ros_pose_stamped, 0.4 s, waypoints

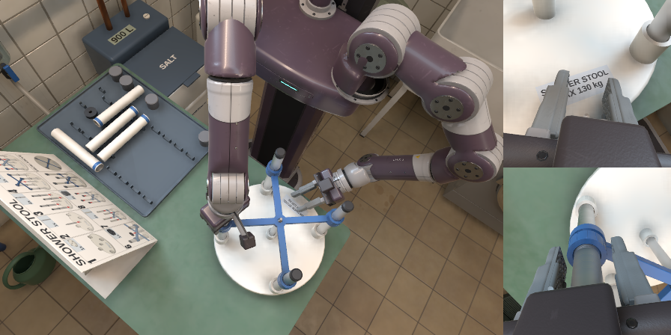R 437 126 205, 0 0 -100, -98 21 0, 48. L 216 237 46, 71 -47 -53, -55 -83 0, 36. Base. Camera 617 243 968, -39 -18 -90, -60 79 10
right_pose: {position: {x: 0.4369, y: 0.1259, z: 0.2051}, orientation: {x: 0.629, y: -0.777, z: 0.001, w: 0.000}}
right_gripper: {position: 0.0480}
left_pose: {position: {x: 0.2158, y: 0.2370, z: 0.0462}, orientation: {x: 0.838, y: -0.252, z: 0.463, w: 0.140}}
left_gripper: {position: 0.0364}
base: {forward: 0.0000, left: 0.0000, turn_left: 0.000}

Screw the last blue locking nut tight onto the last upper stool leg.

right_pose: {position: {x: 0.4381, y: 0.1267, z: 0.2045}, orientation: {x: 0.906, y: -0.423, z: 0.001, w: 0.000}}
left_pose: {position: {x: 0.2162, y: 0.2375, z: 0.0417}, orientation: {x: 0.844, y: -0.249, z: 0.455, w: 0.139}}
